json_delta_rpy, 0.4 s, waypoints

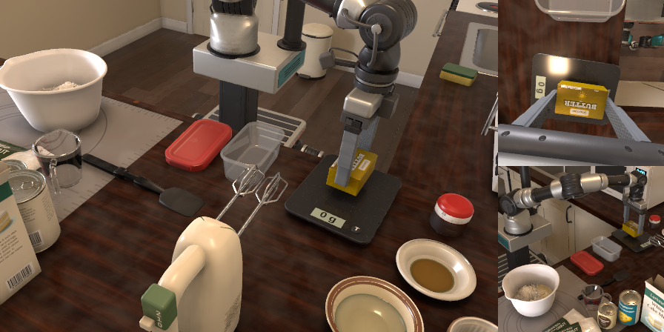R 413 467 74, 0 0 -100, -99 11 0, 98. Camera 1101 555 557, -73 -32 -60, -44 90 5

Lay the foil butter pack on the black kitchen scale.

{"arm": {"position": {"x": -0.1, "y": 1.4, "z": -8.6}, "rotation": {"roll": 0.2, "pitch": -0.1, "yaw": -0.1}, "grip": 0.75}}
